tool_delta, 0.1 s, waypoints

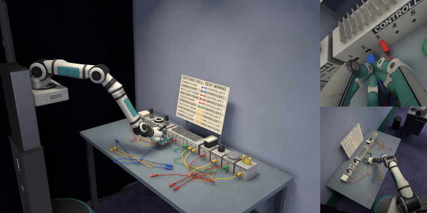R 36 886 1802, 64 54 54, -42 84 -34, 2, tips 0 -8 145, 11 -4 146, 7 7 145, -7 7 146, -11 -4 146. Base. Camera 1748, 0 34 94, 100 0 0

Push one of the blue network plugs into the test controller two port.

R500496507500500500498t500506496i488504493m491491493r509491492l512504493 B500500500
